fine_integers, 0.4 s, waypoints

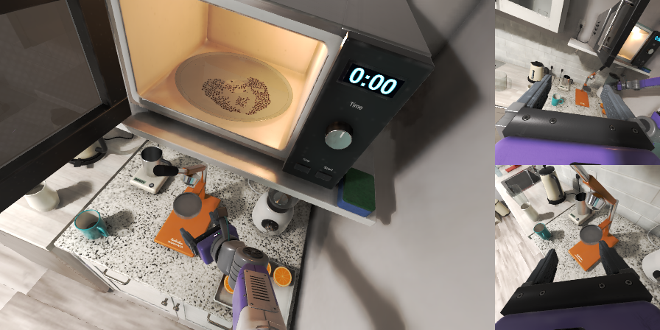R 381 -367 347, 79 16 -59, 20 -98 0, 78. L 295 263 585, 67 -74 -8, -72 -67 16, 94. Camera 127 -261 959, 50 -41 -76, -44 -88 18
38060,-36741,34701,-27157,-2714,-13747,7799,29498,26348,58542,18211,-6388,15622,9400

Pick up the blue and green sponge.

32402,-42158,41693,-28183,282,-14168,7299,29509,26340,58545,18216,-6387,15620,9400
